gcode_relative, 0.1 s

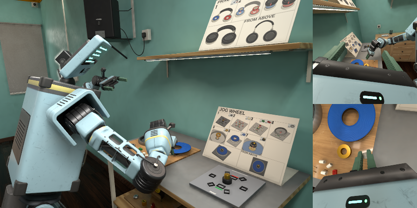R 497 -248 59, 51 21 -84, 38 -92 0, 13. L 409 104 418, 19 -98 -7, -92 -15 -36, 110. Base. Camera -220 -1069 538, 60 78 -19, 78 -62 -5

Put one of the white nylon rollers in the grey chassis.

T1 G91 G1 X-3.2 Y-19.6 Z6.3 A-0.1 B-0.1 C-3.3 S0.0
